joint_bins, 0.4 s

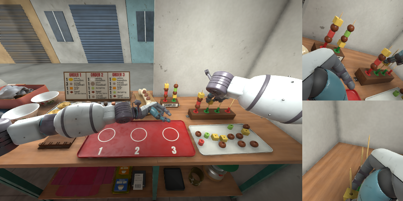R joints 118 50 -88 108 42 -95 139, 839 -276 144, 48 15 -86, 28 -96 -1, 8, tips 23 38 153, 24 78 154, 9 56 79. L joints 94 56 -78 121 49 -22 100, 680 -5 107, -7 -89 -44, -100 6 3, 16, tips 21 -32 153, 23 -83 155, 8 -54 92. Torso joints 379. Base. Head 10 34. Camera 240 15 508, 82 14 -56, 17 -98 0

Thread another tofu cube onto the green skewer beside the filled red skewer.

123 128 125 128 123 132 132 0 128 128 128 128 128 128 128 128 128 128 128 128 128 128 128 128 34 128 128 128 128 128 128 128 128 128 128 128 128 128 128 128
